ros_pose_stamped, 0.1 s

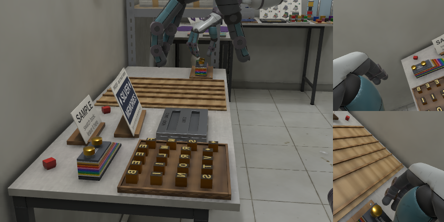R 630 -496 109, 1 0 -100, 93 36 1, 33, tips 21 31 153, 34 84 154, 9 85 154. L 580 468 291, 0 0 -100, -98 -20 0, 119, tips 22 14 152, 30 -130 154, 6 -130 154. Base. Camera 545 1114 415, 14 -93 -34, -99 -15 0
right_pose: {position: {x: 0.6299, y: -0.4956, z: 0.1094}, orientation: {x: 0.566, y: 0.824, z: 0.004, w: 0.005}}
right_gripper: {position: 0.0332}
right_thumb: {thumb_x: 0.0214, thumb_y: 0.0311, thumb_z: 0.1531}
right_index: {index_x: 0.0338, index_y: 0.0845, index_z: 0.1545}
right_middle: {middle_x: 0.0089, middle_y: 0.0849, middle_z: 0.1545}
left_pose: {position: {x: 0.5800, y: 0.4684, z: 0.2913}, orientation: {x: 0.774, y: -0.633, z: 0.000, w: 0.002}}
left_gripper: {position: 0.1190}
left_thumb: {thumb_x: 0.0216, thumb_y: 0.0135, thumb_z: 0.1519}
left_index: {index_x: 0.0299, index_y: -0.1297, index_z: 0.1536}
left_middle: {middle_x: 0.0058, middle_y: -0.1302, middle_z: 0.1545}
base: {forward: 0.0000, left: 0.0000, turn_left: 0.000}

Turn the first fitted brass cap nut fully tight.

right_pose: {position: {x: 0.6297, y: -0.4870, z: 0.1094}, orientation: {x: 0.513, y: 0.858, z: 0.004, w: 0.005}}
right_gripper: {position: 0.0326}
right_thumb: {thumb_x: 0.0218, thumb_y: 0.0315, thumb_z: 0.1529}
right_index: {index_x: 0.0338, index_y: 0.0844, index_z: 0.1545}
right_middle: {middle_x: 0.0088, middle_y: 0.0857, middle_z: 0.1547}
left_pose: {position: {x: 0.5799, y: 0.4682, z: 0.2913}, orientation: {x: 0.774, y: -0.633, z: 0.001, w: 0.002}}
base: {forward: 0.0001, left: -0.0001, turn_left: 0.000}
